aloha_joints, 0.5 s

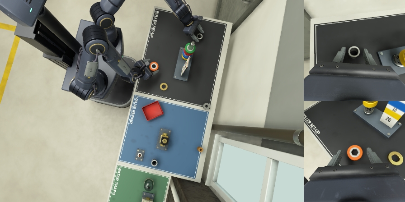R joints -68 54 -48 135 -45 -44 35, 380 38 45, 44 55 -71, 78 -63 0, 78. L joints 39 44 29 97 -80 6 29, 623 297 37, 68 -20 -71, -28 -96 0, 56. Torso joints 464. Base. Camera 451 -285 1252, -2 9 -100, 97 23 0
[0.672, 0.763, 0.499, 1.688, -1.400, 0.107, 0.507, 0.51, -1.185, 0.939, -0.843, 2.360, -0.794, -0.769, 0.616, 0.71, 0.464, 0.000, 0.000, 0.000]

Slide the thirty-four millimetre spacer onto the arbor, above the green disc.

[0.625, 0.777, 0.423, 1.674, -1.442, 0.061, 0.568, 0.26, -1.185, 0.939, -0.843, 2.361, -0.794, -0.769, 0.616, 0.71, 0.464, 0.000, 0.000, 0.000]
